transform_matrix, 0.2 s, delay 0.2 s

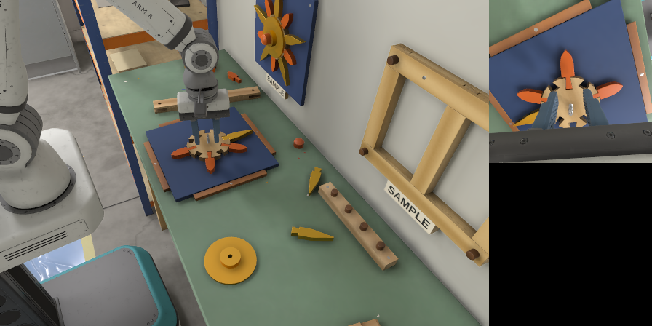R 448 -118 76, 0 0 -100, -92 39 0, 35. Camera 192 -730 639, 36 61 -70, 86 -51 0
matrix: -0.387 -0.922 -0.005 0.448 -0.922 0.387 -0.002 -0.118 0.003 0.004 -1.000 0.076; gripper: 0.035

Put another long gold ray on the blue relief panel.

matrix: -0.363 -0.932 -0.006 0.483 -0.932 0.363 -0.004 -0.012 0.005 0.004 -1.000 0.081
